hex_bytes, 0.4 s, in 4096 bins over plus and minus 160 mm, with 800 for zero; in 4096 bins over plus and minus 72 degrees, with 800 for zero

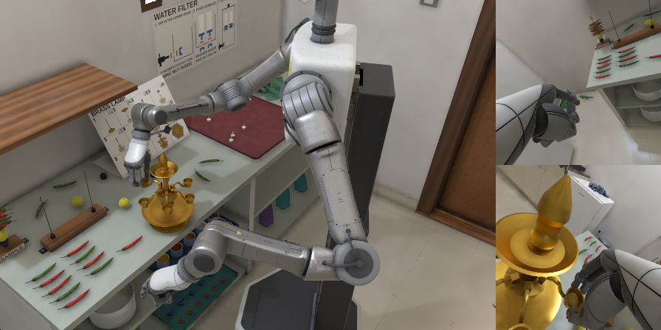R -346 1031 1284, 6 100 5, -35 7 -94, 29, tips 15 29 134, 26 74 135, 7 74 135, -11 47 60. L -178 986 733, 0 100 0, 100 0 -3, 0, tips 27 -85 102, 31 -119 131, 6 -43 70, -11 -41 64. Base. Camera 1189, 1 60 80, 100 -2 0

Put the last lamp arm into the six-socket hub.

7F880480B800800800DDB80080E7FF800800800800800800800800800800800800800800800FFF800800800800800800800800800800800800800800800
